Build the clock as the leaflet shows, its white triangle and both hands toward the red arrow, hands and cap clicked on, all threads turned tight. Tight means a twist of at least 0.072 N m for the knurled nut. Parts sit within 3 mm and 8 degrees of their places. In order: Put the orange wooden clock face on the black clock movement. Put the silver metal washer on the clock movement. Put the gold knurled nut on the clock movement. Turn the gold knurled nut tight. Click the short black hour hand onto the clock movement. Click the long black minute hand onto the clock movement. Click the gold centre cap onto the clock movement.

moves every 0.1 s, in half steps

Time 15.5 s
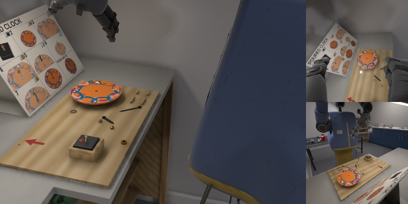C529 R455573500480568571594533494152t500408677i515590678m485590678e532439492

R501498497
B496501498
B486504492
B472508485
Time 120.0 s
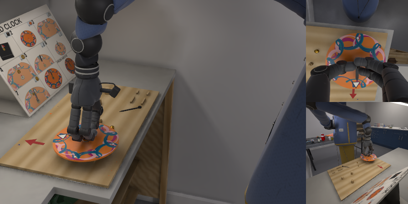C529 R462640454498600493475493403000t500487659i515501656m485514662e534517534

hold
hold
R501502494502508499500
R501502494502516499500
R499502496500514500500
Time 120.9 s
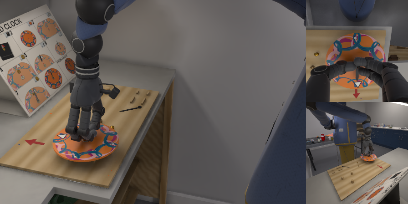C529 R462640454497600493467493406000t500487659i515501656m485514662e534518535

R499508496
R499510496t500513493i500498499m500483491
R501510494
R501512494
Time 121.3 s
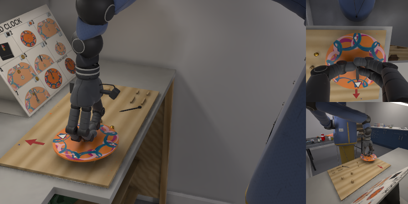C529 R462640454497600493467493406000t500488658i515501655m485514662e534518535

hold
Rt500513492m500484492
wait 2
R501502494
R501496494t500510494m500488494
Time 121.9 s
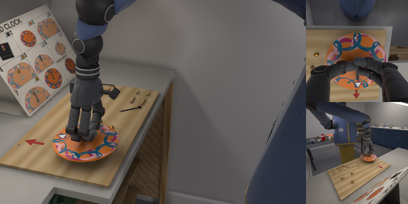C529 R462640454497600493467493406000t500488658i515501656m485514662e534518535

R501496494t500503498i500499500m500496498
Rt500499500i500501500m500501500
Rt500498500i500502500m500502500
Rt500496500i500504500m500504500
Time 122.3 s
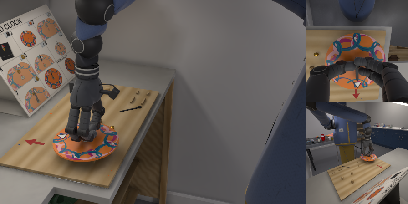C529 R462640454497600493467493406000t500486659i515502656m485515662e534518535

Rt500496500i500505500m500505500
Rt500496500i500511502m500503499
Ri500511504m500501499
Ri500509504m500499499
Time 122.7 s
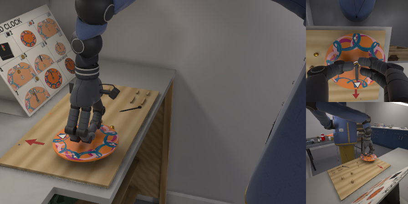C529 R462640454497600493467493406011t500482659i515513658m485518661e534518535

Ri500505502m500499499
Ri500503501
hold
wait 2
R500482500t500498500i500503500m500502499
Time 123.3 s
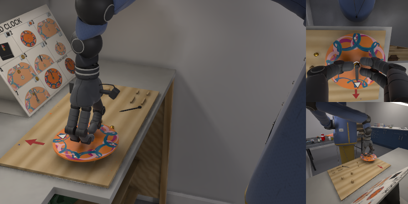C529 R462640454497600493467493406013t500481659i515517660m485518660e534518535

R504466505501498502500
R513454523505490516500t500498500m500502500
R526456546512484531500e565456551
R538470572517478545500e587456569
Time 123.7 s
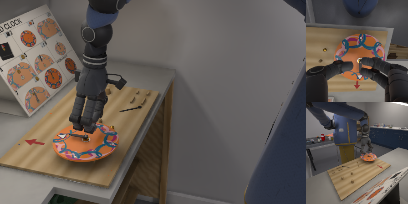C529 R464632459487599497474494404018t500479658i515519660m485519660e541511540

R546490586521472547500e594472579
R550504600523466533500e593490580
R549514609524464514500e587500572
R546522608523464500500e578508564
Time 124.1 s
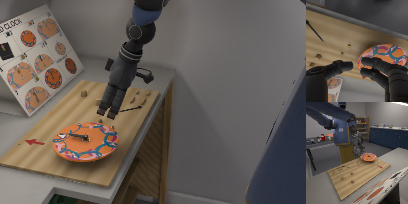C529 R474632480463593506498505400018t500479658i515519660m485519660e560507555

R546528608519466492500e574512556
R544530605513466477500e562512548
R539532599505466461500e540514532
R529528583497472454500e514512515
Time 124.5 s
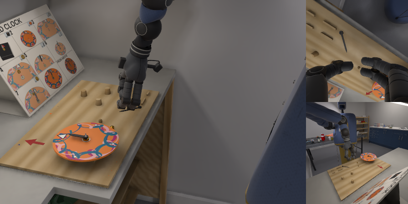C529 R484639502476597506525512404018t500479658i515519660m485519660e573509565

R522526567492476458500e496512501
R519524554495482468500
R516522541498486481500
R511518524500490490500
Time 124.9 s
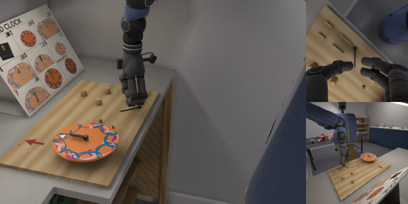C529 R489645514498600500540500408018t500479658i515519660m485519660e573511566

R506514511
R501508502
hold
R500498497
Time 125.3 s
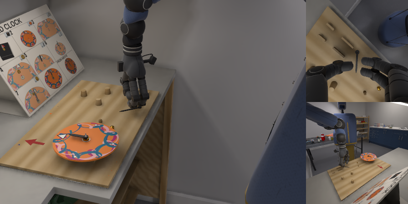C529 R489647516500600500542500409018t500479658i515519660m485519660e573512566

hold
hold
R499508496t500502500m500499500
R498520497t500504499i500498499m500498499
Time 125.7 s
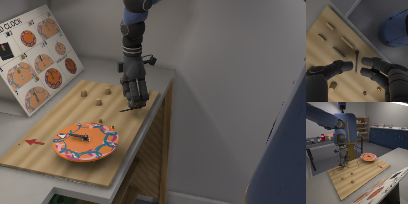C529 R489648516500600500542500409017t500480658i515519660m485519660e573513566

R498526497t500501500i500499500m500499500
R500524497t500502499i500498499m500498499
R502518496t500502499i500498499m500498499
R500510497t500502501i500498501m500497501
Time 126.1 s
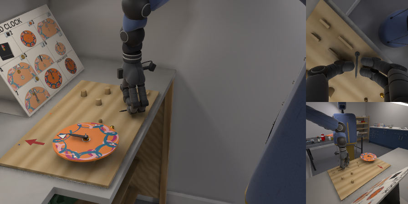C529 R489653516500600500542500409012t500483657i515517659m485517659e571516567

Rt500503501i500496501m500496501
R500500497501498502500t500503501m500496501
Rt500504500i500495500m500495500
Ri500495500m500495500
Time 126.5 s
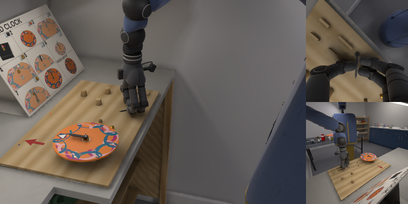C529 R489654516499600500543500410004t500487658i515513660m485512660e571517567

R499498498502498499500t500504500i500495500m500495500
Ri500495500m500495500
Rt500504500i500496500
R500500497500500500500t500500499i500500499m500499499
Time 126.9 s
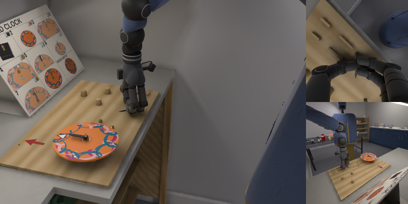C529 R489653516500600501544501410000t500488659i515510661m485509661e570516566

Rt500502497i500498498m500498498
hold
R500498497t500504498m500497499
R498486491501502502500e500492497
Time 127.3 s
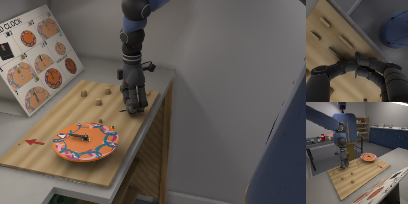C529 R489654516500600500543500410000t500488658i515510660m485509660e570516566

R494474482502506506500e501486494
R483466462506512521500e510484500
R473464442509518538500e511490501
R463460420508524547500e499496498
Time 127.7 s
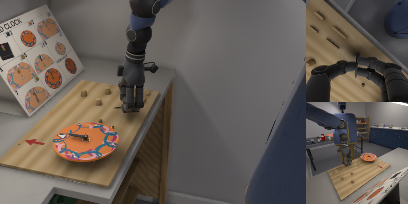C529 R484647508482598506533512406000t500488659i515510660m485510660e571513565

R455456406502528549500e479498486
R445456396495530536500e457494470
R441458394486532521500e442496459
R438462394481532508500e435498452
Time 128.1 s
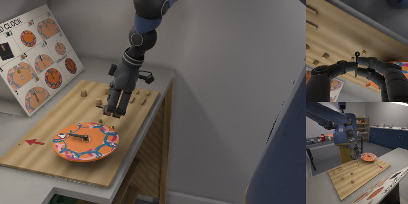C529 R472638487463593508508512401000t500488659i515510660m485510660e562511558

R440464397480530498500e431498444
R440470400480530480500e418500427
R441474404482530464500e408502412
R446482418487526457500
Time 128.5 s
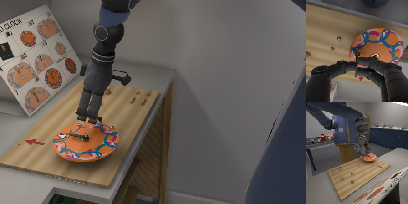C529 R460633467481598502487500401000t500488658i515510660m485509660e545509543

R457492432492520458500
R468504446495516471500
R476512456496514482500
R488516474499508493500
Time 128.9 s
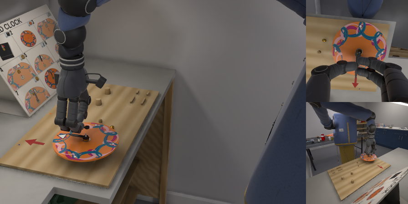C529 R454634456500600500475500403000t500488659i515510660m485510660e530513528

R494514489
R500510497
hold
R502500499t500503498m500496497
